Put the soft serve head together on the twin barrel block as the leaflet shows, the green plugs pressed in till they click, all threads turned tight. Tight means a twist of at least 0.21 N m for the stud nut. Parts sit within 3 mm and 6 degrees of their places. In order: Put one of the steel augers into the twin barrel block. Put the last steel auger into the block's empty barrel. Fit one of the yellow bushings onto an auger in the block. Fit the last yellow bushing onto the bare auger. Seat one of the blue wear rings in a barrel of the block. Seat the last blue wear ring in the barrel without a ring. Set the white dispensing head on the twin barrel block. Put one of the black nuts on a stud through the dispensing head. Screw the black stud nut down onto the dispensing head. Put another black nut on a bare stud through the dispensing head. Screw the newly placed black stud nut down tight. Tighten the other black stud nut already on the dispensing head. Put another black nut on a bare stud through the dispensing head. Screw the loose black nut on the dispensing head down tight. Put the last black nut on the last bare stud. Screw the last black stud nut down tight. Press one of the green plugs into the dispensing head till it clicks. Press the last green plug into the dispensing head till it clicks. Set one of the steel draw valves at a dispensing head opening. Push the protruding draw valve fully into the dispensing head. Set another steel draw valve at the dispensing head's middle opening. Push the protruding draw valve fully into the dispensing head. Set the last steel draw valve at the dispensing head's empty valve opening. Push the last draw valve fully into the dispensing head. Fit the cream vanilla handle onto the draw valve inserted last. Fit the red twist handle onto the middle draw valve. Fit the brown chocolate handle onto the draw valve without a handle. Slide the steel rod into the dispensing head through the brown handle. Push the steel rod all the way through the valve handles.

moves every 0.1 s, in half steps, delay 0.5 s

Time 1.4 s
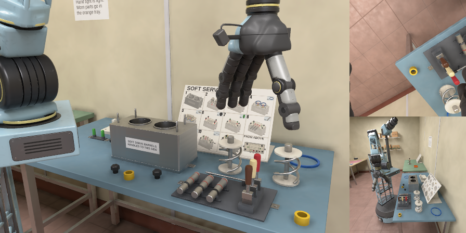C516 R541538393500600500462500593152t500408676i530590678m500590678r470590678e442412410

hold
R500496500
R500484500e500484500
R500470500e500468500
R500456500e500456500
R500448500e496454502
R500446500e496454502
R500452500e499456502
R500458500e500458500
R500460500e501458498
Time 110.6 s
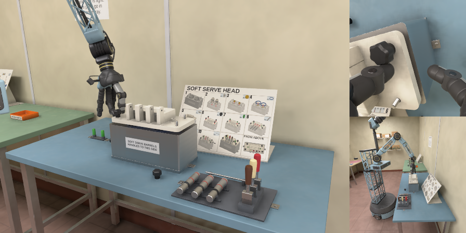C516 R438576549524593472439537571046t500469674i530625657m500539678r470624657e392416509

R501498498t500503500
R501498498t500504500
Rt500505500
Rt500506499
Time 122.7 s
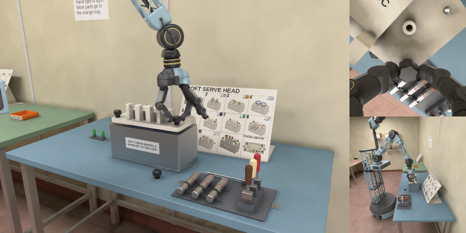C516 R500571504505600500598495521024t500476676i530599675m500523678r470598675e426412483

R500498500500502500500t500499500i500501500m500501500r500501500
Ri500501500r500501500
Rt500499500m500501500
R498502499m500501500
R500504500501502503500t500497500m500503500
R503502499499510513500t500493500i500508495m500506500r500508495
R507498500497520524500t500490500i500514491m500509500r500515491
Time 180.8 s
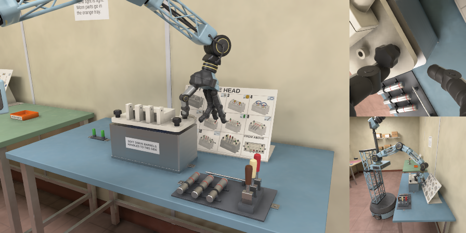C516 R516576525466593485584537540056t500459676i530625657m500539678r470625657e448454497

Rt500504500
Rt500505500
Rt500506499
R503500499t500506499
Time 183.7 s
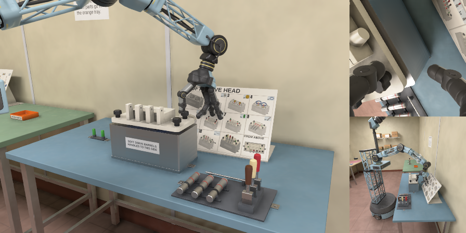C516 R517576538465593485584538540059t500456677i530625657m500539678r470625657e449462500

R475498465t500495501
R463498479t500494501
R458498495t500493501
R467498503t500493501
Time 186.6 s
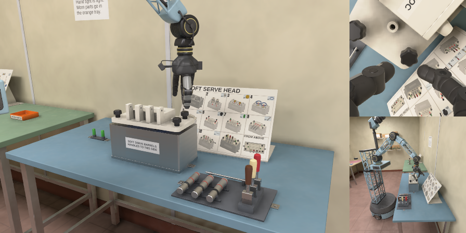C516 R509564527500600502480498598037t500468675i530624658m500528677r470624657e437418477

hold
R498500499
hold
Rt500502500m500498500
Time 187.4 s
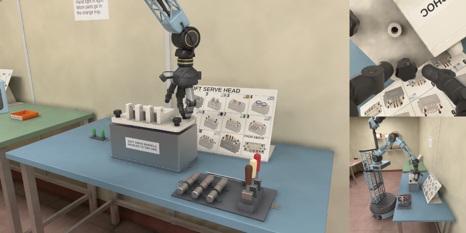C516 R508573527497600507466492594039t500468676i530624657m500530678r470625657e443422476

Rt500516494i500494505m500476490r500493506
Rt500525489i500493506m500464482r500493506
Rt500526488i500492506m500464481r500492506
R500498500500510500500t500528488i500492506m500463481r500492506
R500498500500548500500i500492506r500492506
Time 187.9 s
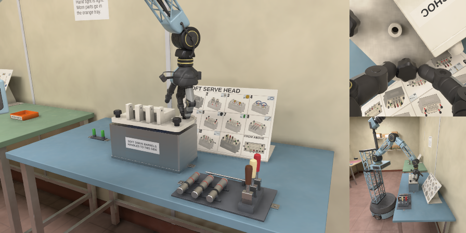C516 R508573527497600507466492594028t500473676i530624657m500524678r470625657e443422476

R500498500500584500500t500527489i500492505r500492505
R497498501500602500500i500492505r500492505
R500498500500600500500i500492505r500492505
R500498500498570499500i500492505r500492505
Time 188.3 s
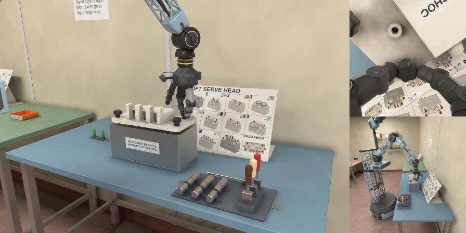C516 R508573527497600507466493594023t500475675i530617663m500521676r470617663e443422476

Ri500493504
R500498500500506500500
hold
R500498500500502500500
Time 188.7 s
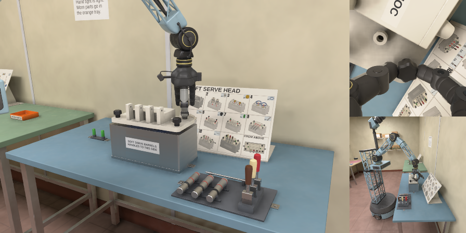C516 R508573527501600508524492597022t500475675i530606671m500521676r470606671e436421483

R500498500500532500500e479502522
R500498500500572500500
R499498502498596499500
R499498502498600499500
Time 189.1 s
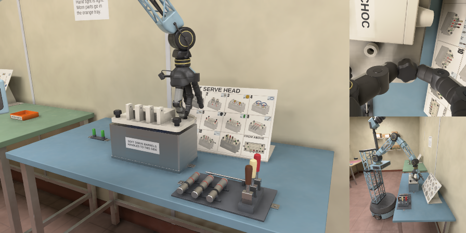C516 R508573527502600507545493589022t500475675i530598675m500521676r470600675e434421486

R499498502500584500500
R500498500500548500500
hold
hold
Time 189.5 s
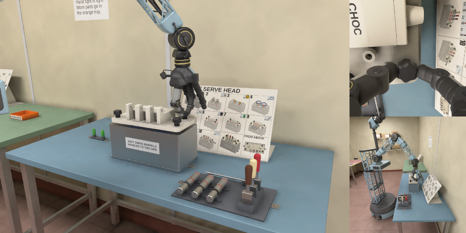C516 R508573527504600506571493570022t500475675i530598675m500521676r470599675e429423493

Rt500523491i500499500m500467485
Rt500510497m500486495
R500498500500500500500t500499500i500501500m500499500
R500498500i500501500m500501500
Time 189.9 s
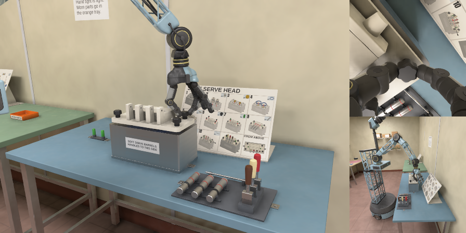C516 R508573527506600503595494530023t500475675i530598675m500521676r470599675e424425498

R500498500500500500500
R500500500500492500500t500500499m500500499
R500500500500460500500t500499499m500501499
R501500498500426500500t500498500m500502500
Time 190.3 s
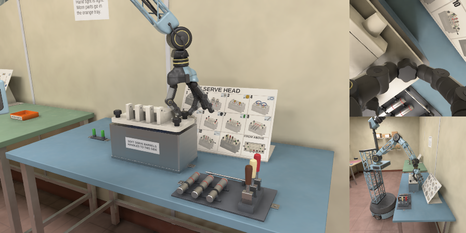C516 R508573527506600503595494531025t500474675i530598675m500522677r470599675e424425498

R500500496500406500500t500498500m500502500
R499500497500400500500e540486447
R500498500502400501500i500510494m500502500r500509494
R501498503502400501500i500514491m500502501r500514491
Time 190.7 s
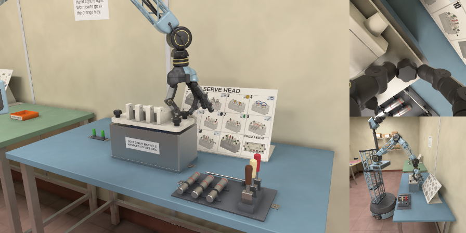C516 R508573527506600503591493542028t500472675i530598675m500524677r470599675e425424497

R503500499502400501500t500499501i500518488m500503501r500518488
R500500500500398500500i500515489r500515489e538504455
R498500499500410500500i500511491r500510492
R500500500502446501500i500507494r500506495
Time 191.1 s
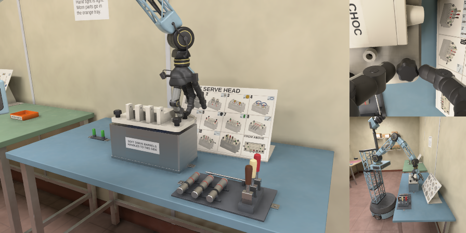C516 R508573527503600506542493590032t500470675i530600674m500526677r470601674e434421486

R501500498502482501500r500504497
Ri500503498
Rr500501499
hold
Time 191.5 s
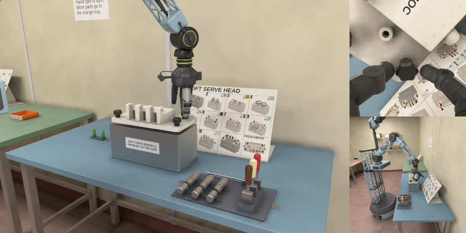C516 R508572527498600507473493596035t500469676i530620661m500528678r470620661e442421477

Rt500501500
Rt500504500m500497501
Rt500505500m500493501
Rt500505500m500495500
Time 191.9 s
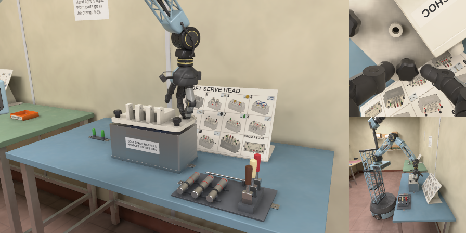C516 R508572527497600507465492594036t500469676i530625657m500528678r470624657e443422475

Rt500502500m500494500
Rt500507498i500499501m500489496r500499501
Rt500517494i500496504m500474489r500494505
Rt500526489i500492507m500462480r500493506
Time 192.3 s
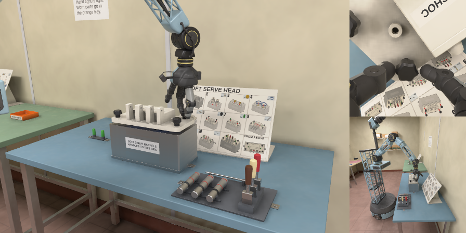C516 R508572527497600507466492594030t500472676i530625657m500526678r470625657e443422475

Ri500491507m500464482r500492506
R500498500500530500500i500492507r500492506
R500498500500572500500i500492506r500492506
R500498500500600500500t500524490i500492505r500492505e459494550
R497498501500606500500i500492505r500492505
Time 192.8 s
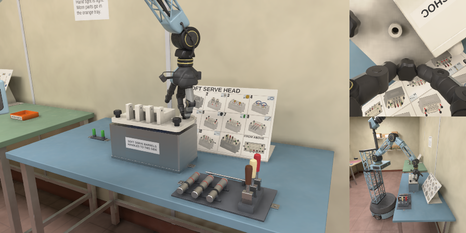C516 R508573527497600507466492594023t500474676i530622659m500521678r470621660e443422475

R497498501498586499500i500494504m500465483r500492505
R497498501500546500500i500493504r500492505
R500498500500516500500i500495503r500492504
Ri500498501
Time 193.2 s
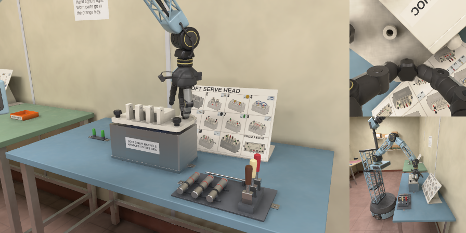C516 R508573527499600508497492600022t500475675i530612667m500521677r470612667e439421480

Rt500523491i500498501r500496502
Rt500513495i500499500m500480492r500499500
R504500498500498500500t500501500i500501500m500498500r500502499
Rt500499500i500501499m500501500
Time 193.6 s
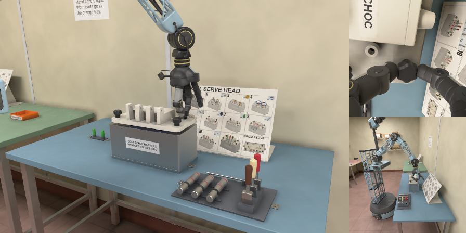C516 R507573527503600507544493590022t500475675i530603673m500521678r470602673e434421486

hold
R503500499500498500500t500500499
R503500499500496500500t500499500i500501500m500500499
R501500498500500500500t500496500m500504500
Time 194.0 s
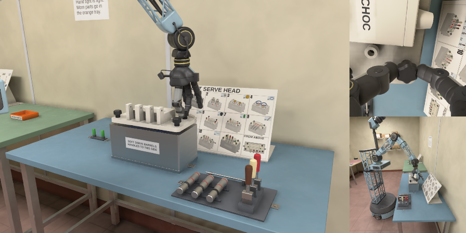C516 R507573527503600507544493589023t500475675i530600674m500521678r470597675e434421486

R500500500500506500500t500495500i500511493m500506500r500513493
R499500502500508500500i500513491r500518489
R500500500500506500500t500499500i500513491r500516489
Ri500513490r500512491
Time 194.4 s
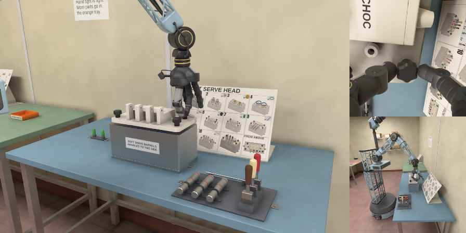C516 R508573527502600507543493590028t500472675i530601674m500524678r470599674e434421486

Ri500510492r500509493
Rr500506495
Rt500502500i500504497m500497500r500503497
Rt500506500m500493500
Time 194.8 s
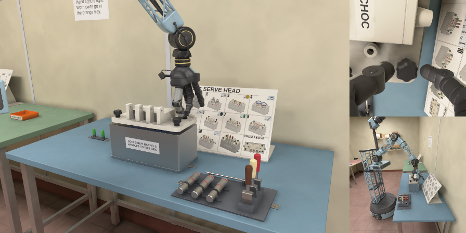C516 R508573527503600507546493588038t500468676i530612667m500529678r470613667e434421487

Rt500509500m500490500
Rt500504500m500495500
Rt500499500m500499500
Rt500509497i500499500m500485495r500501499
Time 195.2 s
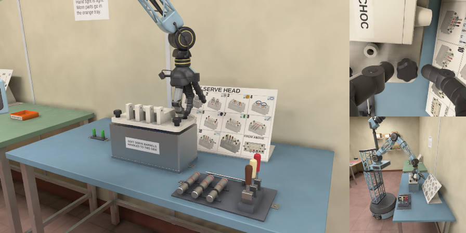C516 R508573527503600507547493588037t500469676i530623658m500529678r470624658e434421486

Rt500519493i500496503m500470487r500498502
Rt500528488i500493506m500460478r500494504
R498498499500514500500t500526489i500493505m500462480r500492506
R498498499500546500500t500526489i500495504r500493505
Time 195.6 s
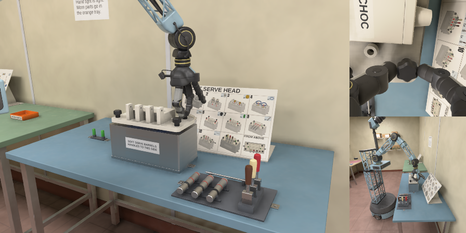C516 R508573527503600507547493588028t500473676i530624658m500524679r470622660e434421486

R499498502500572500500i500495503r500497502
R499498502498582499500t500524490i500494504m500463481
R499498502498570499500i500495503r500501499
R499498502501538498500i500494504m500463482
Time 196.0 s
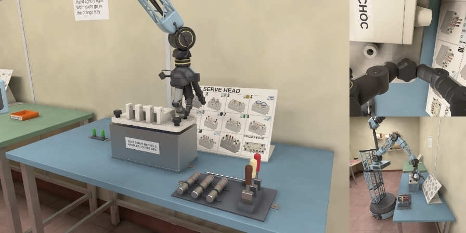C516 R508573527503600507550493586023t500475675i530614666m500521678r470613667e433421487

R498498503501512498500i500495503m500464482
hold
R497498505
hold
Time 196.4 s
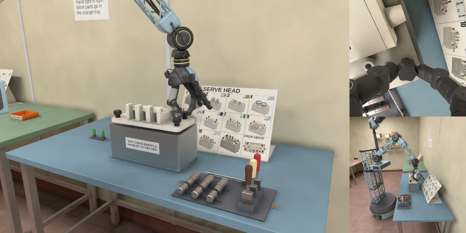C516 R508573526505600504586493551022t500475675i530608670m500521677r470605672e427423495

R500498504t500513496m500479492r500503498
R500498504499502502500t500501500m500498500r500501500
Rt500499500m500501500
hold
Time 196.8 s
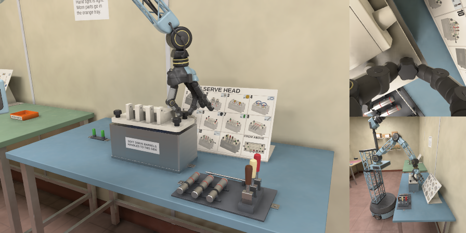C516 R508573526506600504588493547022t500475675i530603673m500521678r470603673e426423495

Rt500500499m500500499r500500501
Rt500500499m500500499r500498501
R500488500t500496500i500503498m500505500r500501500
R500464500t500491500i500512492m500511500r500512492
